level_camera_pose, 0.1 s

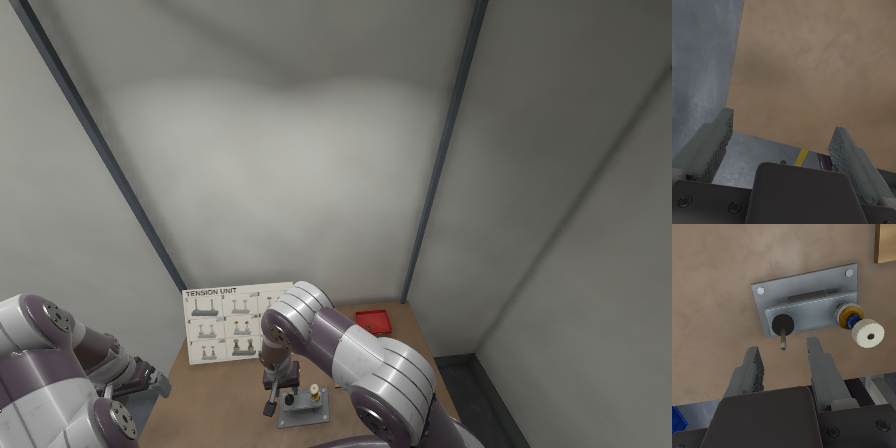R -149 801 284, 1 100 0, 100 -1 10, 44. L -514 722 241, 0 100 0, 97 0 23, 94. Base. Camera 959, 0 56 83, 100 0 0
R463700321501600500600499510044 L372680310500600500597500523094 B500500500

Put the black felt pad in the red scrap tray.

hold
